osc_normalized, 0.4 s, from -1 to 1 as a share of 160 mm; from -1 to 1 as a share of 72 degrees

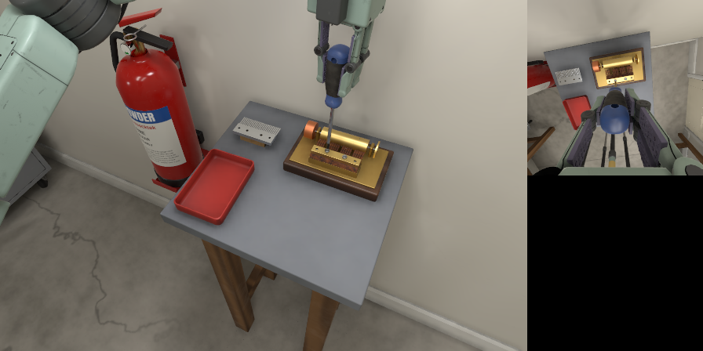R 562 -459 231, 0 0 -100, -55 -84 0, 31. Base. Camera 116 -397 547, 62 8 -78, 7 -100 -5

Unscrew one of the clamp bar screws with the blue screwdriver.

[0.005, -0.004, 0.000, 0.000, 0.001, -0.713, 0.64, 0.000, 0.000, 0.000]
